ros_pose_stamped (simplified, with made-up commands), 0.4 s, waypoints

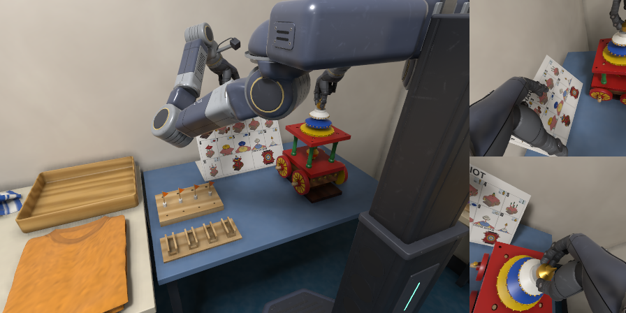R 412 -170 323, 0 0 -100, 93 -36 0, 23, tips 15 26 124, 24 64 125, 6 65 125, -10 43 56, -22 42 51. L 517 143 365, -12 -13 -98, -70 72 -1, 96, tips 15 10 124, 24 -104 125, 6 -105 125, -10 -40 66, -22 -39 60. Base. Camera -343 458 625, 82 -30 -49, -35 -94 -2
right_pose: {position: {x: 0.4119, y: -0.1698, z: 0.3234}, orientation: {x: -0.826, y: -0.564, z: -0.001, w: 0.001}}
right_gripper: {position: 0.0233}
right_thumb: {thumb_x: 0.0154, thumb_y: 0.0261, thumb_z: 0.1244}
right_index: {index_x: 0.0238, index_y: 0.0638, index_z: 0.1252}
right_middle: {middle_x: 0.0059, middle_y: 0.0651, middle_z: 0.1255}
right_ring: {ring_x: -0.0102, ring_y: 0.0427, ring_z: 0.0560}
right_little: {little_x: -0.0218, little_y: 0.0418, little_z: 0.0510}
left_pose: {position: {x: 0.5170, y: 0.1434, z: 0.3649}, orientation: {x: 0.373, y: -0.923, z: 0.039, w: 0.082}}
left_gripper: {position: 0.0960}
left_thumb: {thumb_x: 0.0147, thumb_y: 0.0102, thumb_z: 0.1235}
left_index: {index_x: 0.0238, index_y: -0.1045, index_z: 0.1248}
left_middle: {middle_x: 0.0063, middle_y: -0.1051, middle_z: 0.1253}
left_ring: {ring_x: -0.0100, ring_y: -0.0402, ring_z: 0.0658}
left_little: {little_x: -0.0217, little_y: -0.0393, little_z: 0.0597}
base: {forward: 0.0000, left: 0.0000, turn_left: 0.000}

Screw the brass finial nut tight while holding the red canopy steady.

right_pose: {position: {x: 0.4118, y: -0.1699, z: 0.3236}, orientation: {x: -0.863, y: -0.505, z: -0.001, w: 0.001}}
right_gripper: {position: 0.0083}
right_thumb: {thumb_x: 0.0164, thumb_y: 0.0436, thumb_z: 0.1196}
right_index: {index_x: 0.0228, index_y: 0.0580, index_z: 0.1237}
right_middle: {middle_x: 0.0055, middle_y: 0.0559, middle_z: 0.1224}
right_ring: {ring_x: -0.0103, ring_y: 0.0430, ring_z: 0.0559}
right_little: {little_x: -0.0208, little_y: 0.0402, little_z: 0.0527}
left_pose: {position: {x: 0.5208, y: 0.0576, z: 0.3219}, orientation: {x: 0.359, y: -0.912, z: 0.086, w: 0.177}}
left_thumb: {thumb_x: 0.0146, thumb_y: 0.0118, thumb_z: 0.1228}
left_index: {index_x: 0.0238, index_y: -0.1055, index_z: 0.1235}
left_middle: {middle_x: 0.0064, middle_y: -0.1068, middle_z: 0.1249}
left_ring: {ring_x: -0.0100, ring_y: -0.0402, ring_z: 0.0655}
left_little: {little_x: -0.0216, little_y: -0.0387, little_z: 0.0599}
base: {forward: 0.0000, left: -0.0006, turn_left: 0.000}
